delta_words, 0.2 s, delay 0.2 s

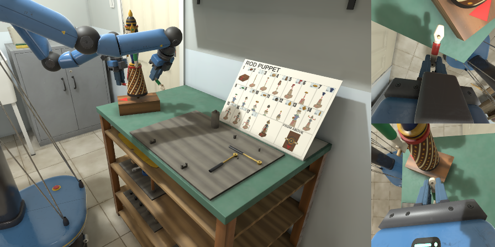R -142 327 1119, -41 83 38, 67 0 74, 16. L -352 418 1309, 6 100 -5, -60 -1 -80, 16. Base. Camera 520, 0 45 89, 100 0 0

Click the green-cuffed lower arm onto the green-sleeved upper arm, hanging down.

R left 12 up 6 near 5 tipaway 11 cw 11 tipleft 9 close 16 L right 49 up 14 away 26 tipaway 1 ccw 18 tipleft 2 close 16 B500500500
